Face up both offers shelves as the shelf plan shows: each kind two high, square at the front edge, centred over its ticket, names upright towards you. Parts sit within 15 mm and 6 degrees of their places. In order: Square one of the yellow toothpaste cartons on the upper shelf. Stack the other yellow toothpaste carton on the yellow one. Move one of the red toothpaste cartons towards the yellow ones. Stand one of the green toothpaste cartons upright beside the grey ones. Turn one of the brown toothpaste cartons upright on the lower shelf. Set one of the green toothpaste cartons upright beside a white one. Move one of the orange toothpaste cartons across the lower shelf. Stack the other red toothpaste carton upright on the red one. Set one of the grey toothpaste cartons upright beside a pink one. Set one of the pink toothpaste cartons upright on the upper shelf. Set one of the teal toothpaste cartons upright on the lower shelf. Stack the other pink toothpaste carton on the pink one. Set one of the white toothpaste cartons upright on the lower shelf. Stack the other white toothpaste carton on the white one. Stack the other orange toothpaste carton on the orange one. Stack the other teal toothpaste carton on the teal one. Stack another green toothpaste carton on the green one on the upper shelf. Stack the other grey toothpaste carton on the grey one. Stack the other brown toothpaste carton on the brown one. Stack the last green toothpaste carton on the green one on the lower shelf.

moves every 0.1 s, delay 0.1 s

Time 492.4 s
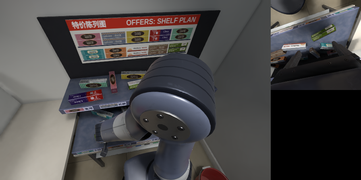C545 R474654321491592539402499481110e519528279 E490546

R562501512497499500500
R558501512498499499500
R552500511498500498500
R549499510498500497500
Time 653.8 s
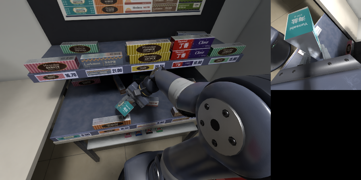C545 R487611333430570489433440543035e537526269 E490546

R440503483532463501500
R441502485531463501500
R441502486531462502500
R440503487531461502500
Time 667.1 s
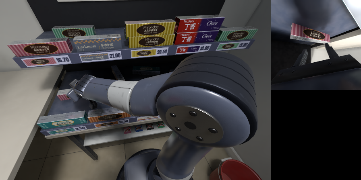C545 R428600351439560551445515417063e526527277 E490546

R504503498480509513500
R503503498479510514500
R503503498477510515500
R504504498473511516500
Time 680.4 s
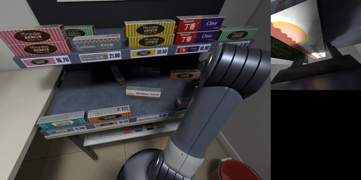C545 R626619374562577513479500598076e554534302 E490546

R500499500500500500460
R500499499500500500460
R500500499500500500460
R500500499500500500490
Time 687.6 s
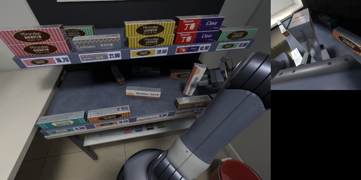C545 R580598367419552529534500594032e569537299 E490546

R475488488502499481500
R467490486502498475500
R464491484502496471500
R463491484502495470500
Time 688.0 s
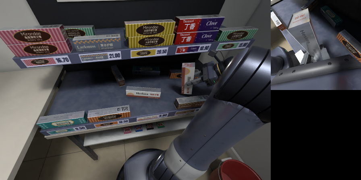C545 R568593362438573529529487595032e553529287 E490546

R463492484502494469500
R465494485501494471500
R466495486500493472500
R469497487499493474500
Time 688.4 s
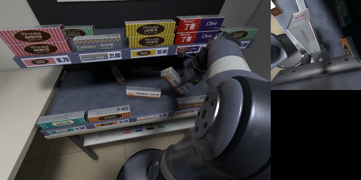C545 R552591355475593527511475596032e534526265 E490546

R472499487498494477500
R474502486497495479500
R474505486496495479500
R475511484494495480500
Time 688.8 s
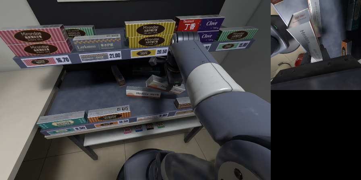C545 R540591349508597523494477597032e536528252 E490546

R477516483493496480500
R479524481492497481500
R481530481492498483500
R487529484494499487500
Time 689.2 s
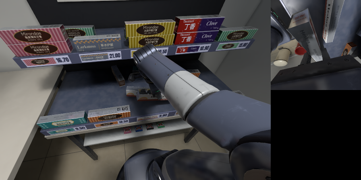C545 R530600341536592515483491598032e542527256 E490546

R492524488495500491500
R496514493
R499504498499500499500
hold
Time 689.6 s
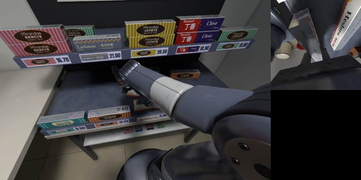C545 R527609337547588510482498598032e540526264 E490546

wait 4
R501500500
hold
hold
hold
R499507498499500499500
R498515497498500498500
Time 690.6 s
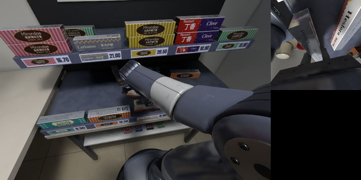C545 R528609337547588510482498598032e540526264 E490546

R499516498499500498500
R500513499
R500508499
R500504500500500500517
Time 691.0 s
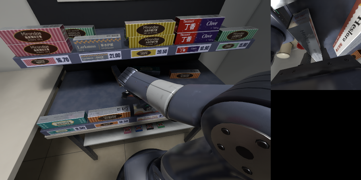C545 R527616336549587509482500598032e538526267 E490546

hold
hold
hold
hold
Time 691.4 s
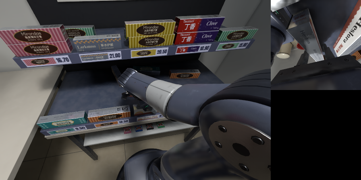C545 R527616336549587509482500598049e538526268 E490546

hold
R497489500499499500500
R495477499498497501500
R495469500495491503500
R497466502492485504500
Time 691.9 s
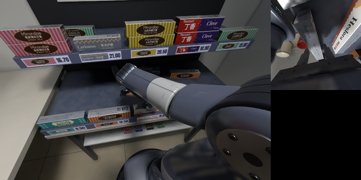C545 R525610335548588508478502598049e539526266 E490546

R499469506488477506500
R500475508486471508507
R500484509485466510500
R500492510486464510500
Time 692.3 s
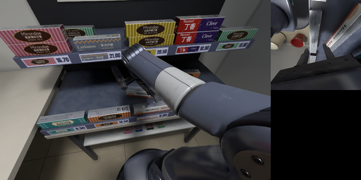C545 R525597338535593507443515581054e541526261 E490546

R501498511488463510500
R501500512490462511500
R500501511492462512500
R500502512495462512500
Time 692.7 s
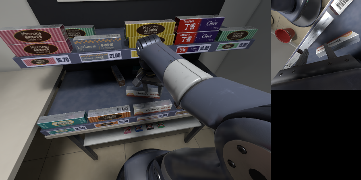C545 R524596343515599505407513535056e540526260 E490546

R500503512498461512500
R500504513499462512500
R501504513501462512500
R501504514504461512500
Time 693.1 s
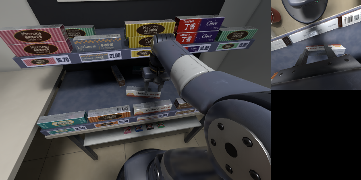C545 R524598348496600504401497485056e537526263 E490546

R500504513506461513500
R500504513508462513500
R500504514511462512500
R500503514513463512500
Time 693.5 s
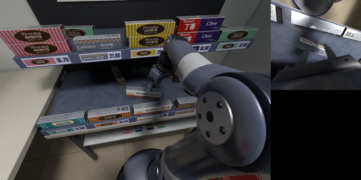C545 R524600354472596504433483428056e536526269 E490546

R501502513514466512500
R501501511514470510500
R500500509512476508500
R500500507510481506500
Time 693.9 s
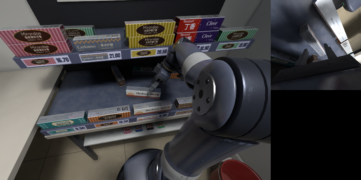C545 R524600360454589504478493403056e537526276 E490546

R500500504506490503500
R500500501502497501500
hold
hold
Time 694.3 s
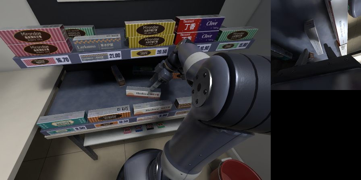C545 R524600361450586504491500400056e538526279 E490546

R497511499
R493523498
R491528499
R491528500
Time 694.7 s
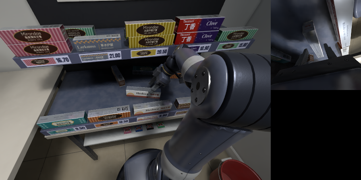C545 R522607361450586504491500400056e538526280 E490546

R492523500
R495516500
R498508500
hold
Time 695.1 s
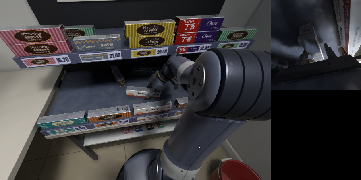C545 R519615361450586504491500400056e538527284 E490546

hold
R500499500500500500460
R500500500500500500460
R500500500500500500460
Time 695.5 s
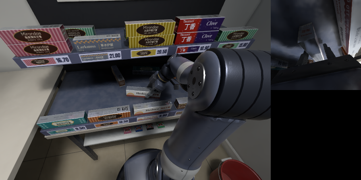C545 R519616361450586504491500400048e538527284 E490546

R500500500500500500460
R500500500500500500466
hold
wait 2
R501492498
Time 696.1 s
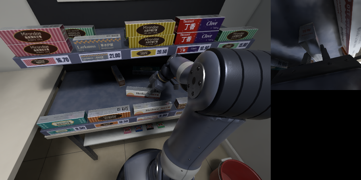C545 R519616361450586504491500400032e538527284 E490546

R503483494500498500500
R507477485500494500500
R510475477500491500500
R512476472501490500500
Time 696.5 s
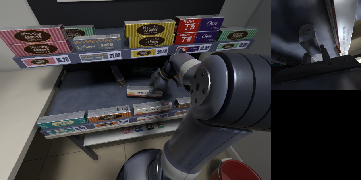C545 R521609356450587501497500400032e538526280 E490546

R512480471501490500500
R511484473500492500500
R508488479499494500500
R505494488499496501500
